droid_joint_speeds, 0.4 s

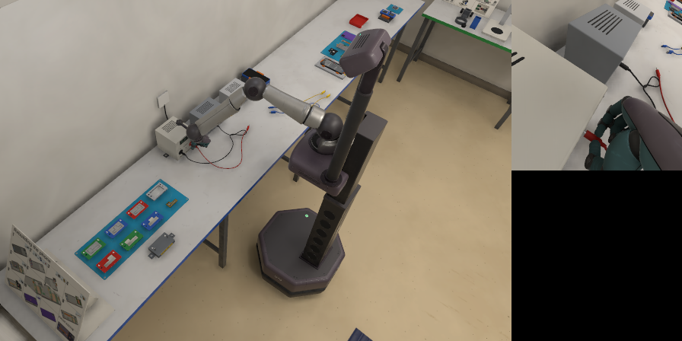R joints -14 78 28 61 113 -64 -26, 639 211 40, 20 20 -96, 8 -98 -18, 0, tips 19 35 107, 19 56 108, 6 45 63, -10 43 56, -22 42 51. Torso joints 837. Base. Camera -284 1195 1612, 30 -53 -79, -81 -58 8

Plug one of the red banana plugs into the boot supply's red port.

[0.00, 0.01, 0.00, -0.03, 0.00, -0.01, -0.02, 1.00, -0.002, 0.005, -0.004, 0.001, -0.006, -0.004, 0.000, 0.000, 0.000, 0.000, 0.000, 0.000, 0.000, 0.000, 0.000, 0.000, 0.000, 0.000, 0.000]
